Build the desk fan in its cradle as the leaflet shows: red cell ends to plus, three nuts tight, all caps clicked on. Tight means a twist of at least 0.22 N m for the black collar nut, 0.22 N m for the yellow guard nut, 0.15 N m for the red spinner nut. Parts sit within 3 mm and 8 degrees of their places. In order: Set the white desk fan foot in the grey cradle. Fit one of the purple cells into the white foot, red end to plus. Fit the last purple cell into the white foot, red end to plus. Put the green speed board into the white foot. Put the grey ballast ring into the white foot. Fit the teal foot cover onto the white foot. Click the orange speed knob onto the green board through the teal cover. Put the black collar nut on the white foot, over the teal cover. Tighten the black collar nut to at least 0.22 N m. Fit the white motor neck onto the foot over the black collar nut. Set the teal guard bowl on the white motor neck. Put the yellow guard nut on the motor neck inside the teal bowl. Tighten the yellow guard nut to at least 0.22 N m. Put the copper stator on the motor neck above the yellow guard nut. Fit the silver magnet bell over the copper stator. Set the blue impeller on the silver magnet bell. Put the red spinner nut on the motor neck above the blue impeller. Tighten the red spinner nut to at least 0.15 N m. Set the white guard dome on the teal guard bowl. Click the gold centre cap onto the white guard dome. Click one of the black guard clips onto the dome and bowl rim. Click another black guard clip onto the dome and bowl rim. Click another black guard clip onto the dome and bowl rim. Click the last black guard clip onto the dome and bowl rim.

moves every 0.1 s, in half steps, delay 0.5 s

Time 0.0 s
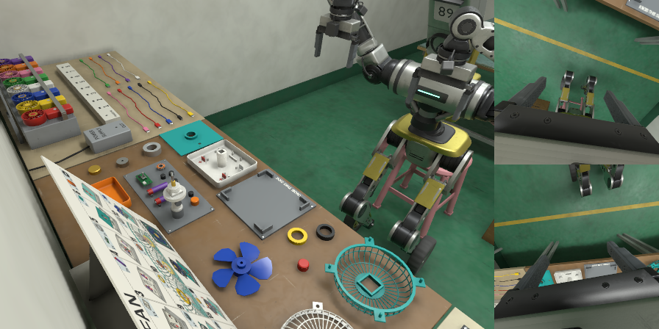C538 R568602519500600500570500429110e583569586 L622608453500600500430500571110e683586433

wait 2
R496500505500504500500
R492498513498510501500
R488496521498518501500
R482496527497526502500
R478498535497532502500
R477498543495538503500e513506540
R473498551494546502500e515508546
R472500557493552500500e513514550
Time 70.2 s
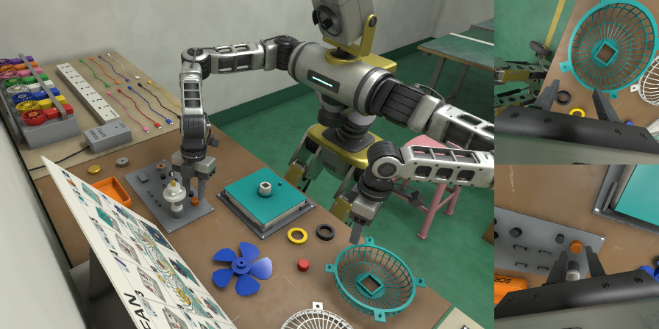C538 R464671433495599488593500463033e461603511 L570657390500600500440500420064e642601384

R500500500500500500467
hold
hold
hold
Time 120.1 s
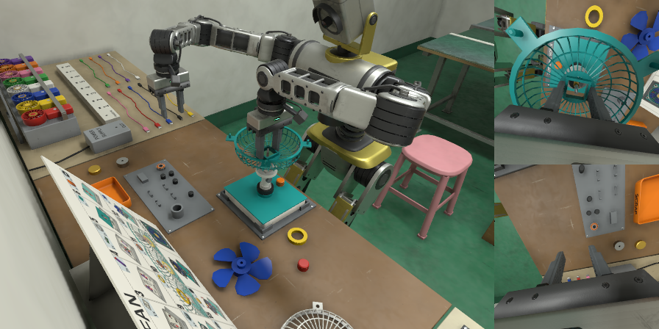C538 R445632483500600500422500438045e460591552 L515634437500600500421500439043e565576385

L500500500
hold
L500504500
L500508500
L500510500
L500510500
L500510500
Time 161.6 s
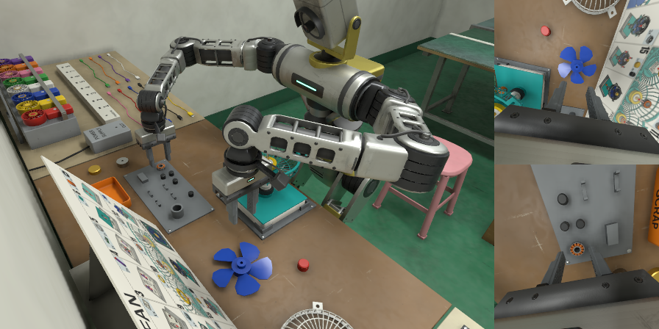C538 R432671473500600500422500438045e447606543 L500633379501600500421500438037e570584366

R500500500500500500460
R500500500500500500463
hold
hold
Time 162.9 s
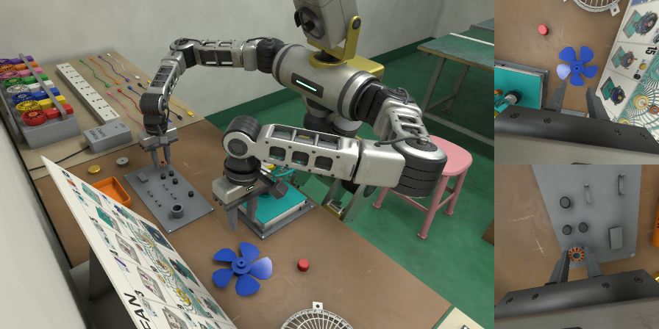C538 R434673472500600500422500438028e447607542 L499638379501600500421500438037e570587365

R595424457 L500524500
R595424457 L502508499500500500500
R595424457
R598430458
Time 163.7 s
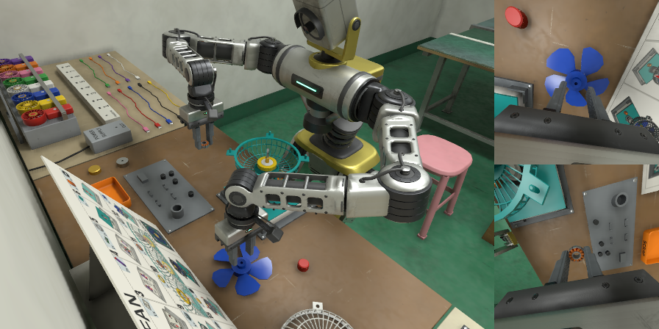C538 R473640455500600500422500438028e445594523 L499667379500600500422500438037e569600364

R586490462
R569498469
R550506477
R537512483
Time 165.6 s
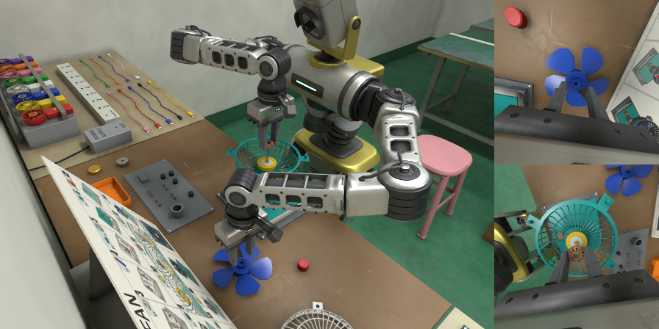C538 R515628437500600500422500438028e460580483 L499667379500600500422500438037e569599364

hold
hold
hold
hold
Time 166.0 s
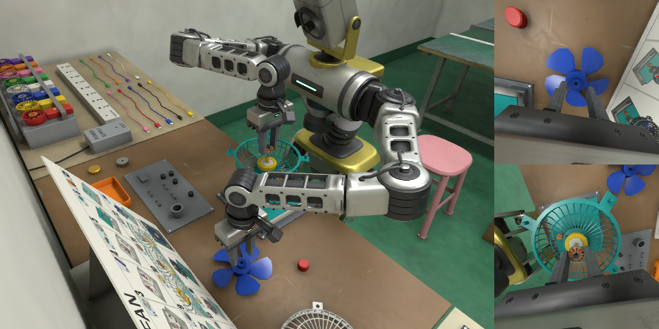C538 R515633437500600500422500438028e459582483 L499667379500600500422500438037e569599364

R499500498
R499504498
R500508500
R500510500
R500512500
R500512500
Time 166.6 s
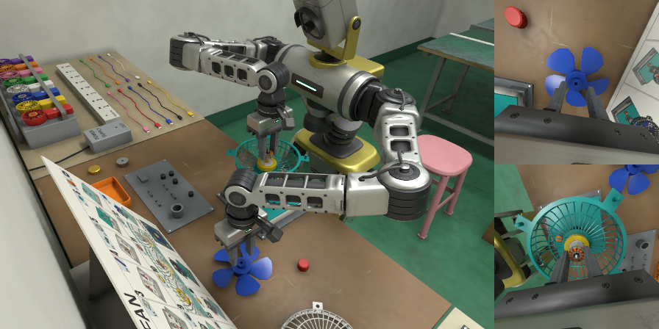C538 R515636437500600500422500438028e459584483 L499667379500600500422500438037e569599364

R500512500
R500510500
R500508500
R500506500
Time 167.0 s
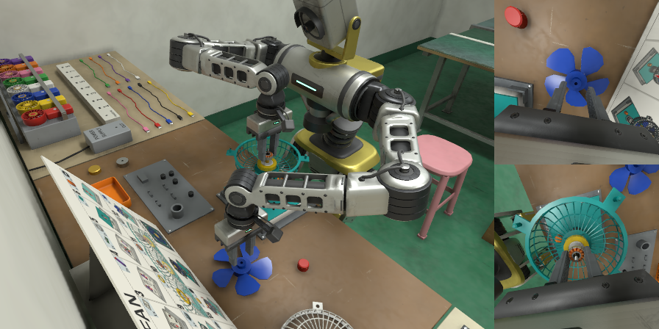C538 R515637437500600500422500438028e459585482 L499667379500600500422500438037e569599364

R500504500
R500502500
R500502500
hold
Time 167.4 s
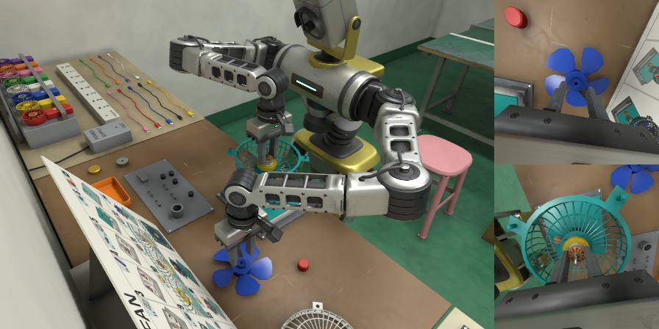C538 R515639437500600500422500438028e459586482 L499667379500600500422500438037e569599364

hold
R500502500500500500515
R500502500500500500509
hold
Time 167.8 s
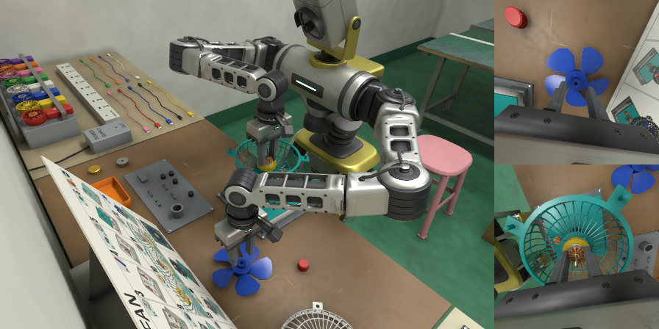C538 R515640437500600500422500438028e459587482 L499667379500600500422500438037e569599364

hold
R500486500
R500464500
R496444501
R489432505
R473444510
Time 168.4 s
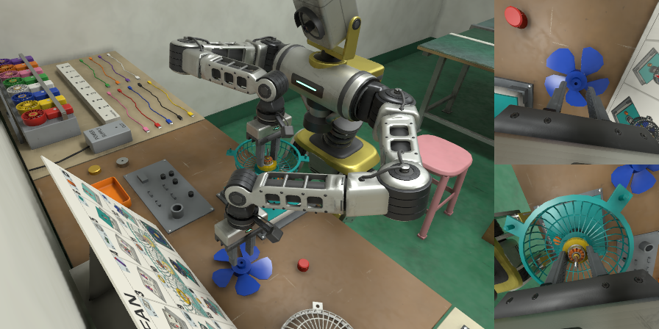C538 R515641437500600500422500438037e459587482 L499667379500600500422500438037e569599364

R451474517
R430500525500500500517
R413510532
R403518536
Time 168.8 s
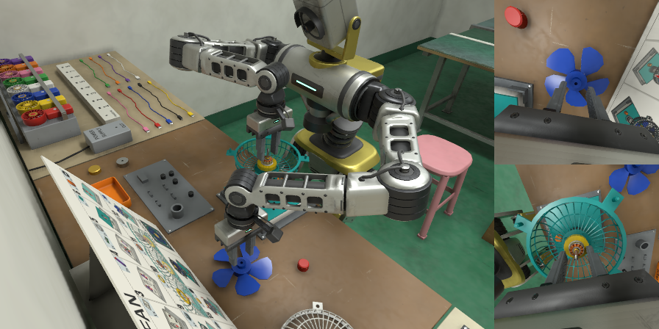C538 R515636437500600500422500438037e459583483 L499667379500600500422500438037e569599364

R397526538e466526587
R393532539e473526590
R391538540
R390544541
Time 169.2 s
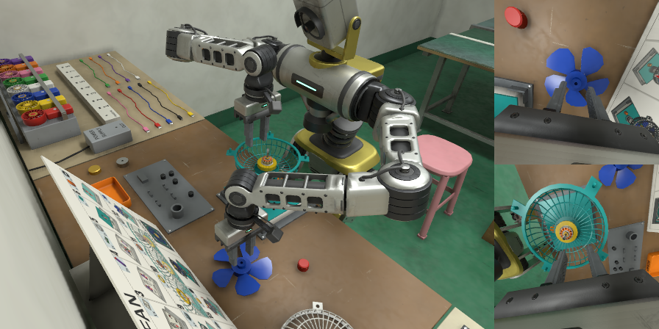C538 R505627441500600499422500438048e454582491 L499667379500600500422500438037e569599364

R387546541
R387546541501500502500
R387548541
R387548541
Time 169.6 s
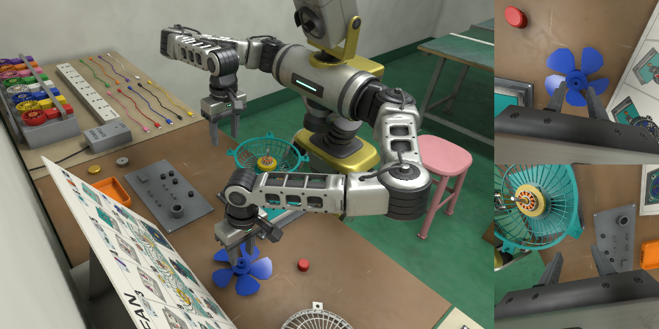C538 R484632448500600499422500438054e447587510 L499667379500600500422500438037e569599364

R387548541
R388548542
R388548542e503512522
R387546541e501508509
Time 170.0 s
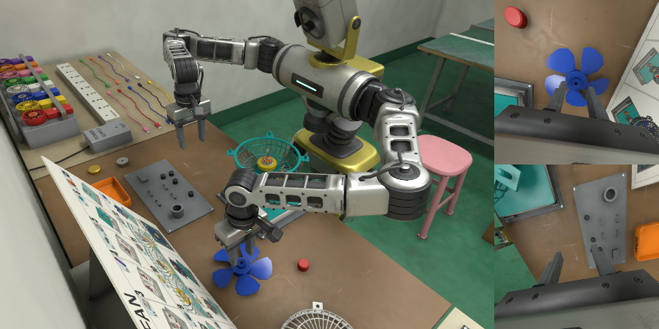C538 R460642457500600500422500438054e445595527 L499667379500600500422500438037e569599364

R387544538
R392544537
R399544534
R419538528
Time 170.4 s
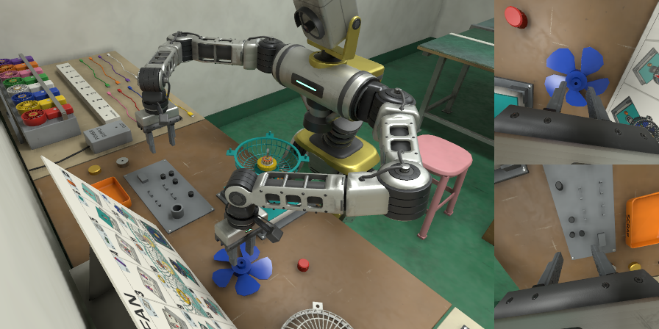C538 R435652466500600500422500438054e446600537 L499667379500600500422500438037e569599364

R448534517
R473522507
R490510500
hold
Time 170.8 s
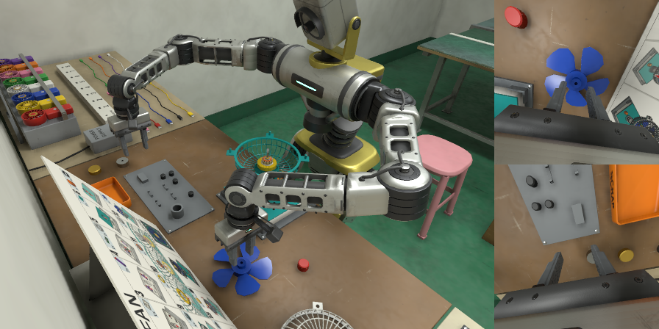C538 R414661474500600500422500438054e446603538 L499667379500600500422500438037e569599364

hold
hold
hold
R502508499500500500493
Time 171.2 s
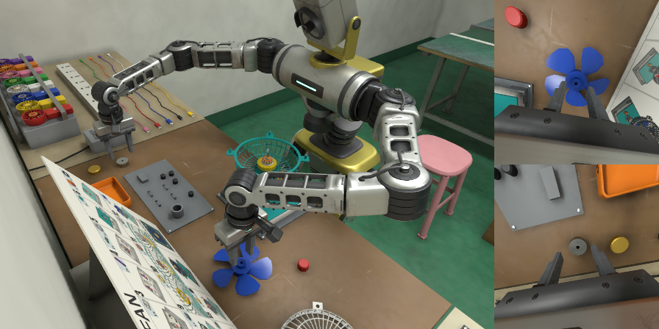C538 R399669479500600500422500438054e445606534 L499667379500600500422500438037e569599364

R502518499
R502528499
R500530500
R500530500
R500526500
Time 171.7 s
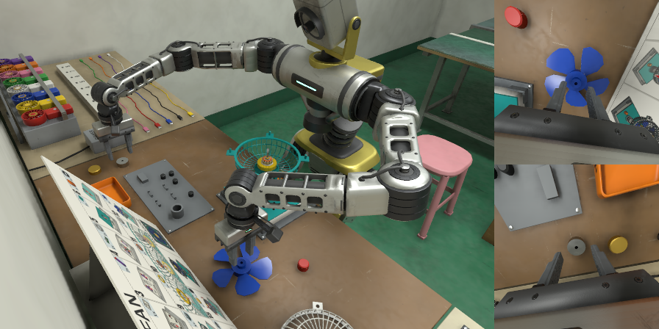C538 R399669479500600500422500438054e445606534 L499667379500600500422500438037e569599364

R502518499
hold
hold
R500498500500500500460
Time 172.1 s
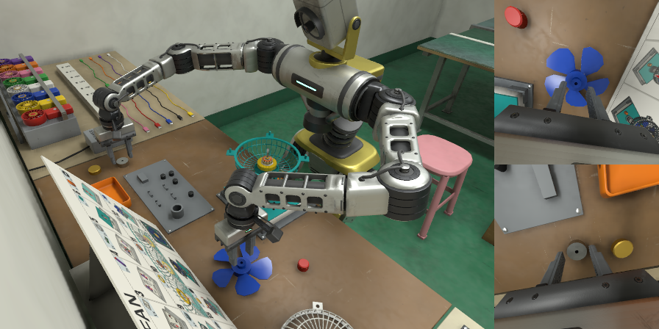C538 R399674479500600500422500438047e446608533 L499667379500600500422500438037e569599364

R500500500500500500460
R500500500500500500460
R500500500500500500490
R500500500500500500490
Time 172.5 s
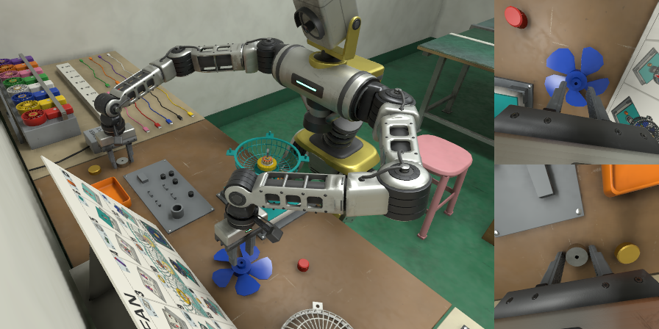C538 R399678479500600500422500438047e446610532 L499667379500600500422500438037e569599364

R500500500500500500490
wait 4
R502476499
R509450496
R534432486
R563430478
R589432469
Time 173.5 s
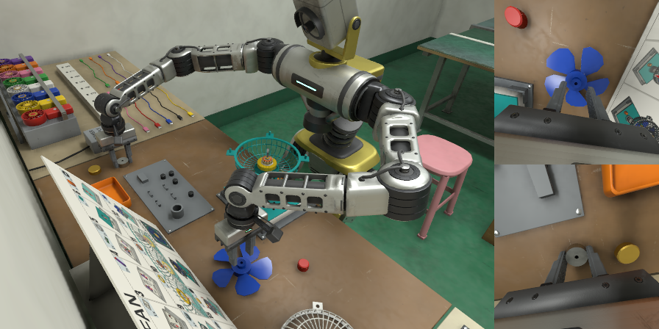C538 R399678479500600500422500438036e446610532 L499667379500600500422500438037e569599364

R604438463
R610442459
R612442458e497476492
R613442459e497474482
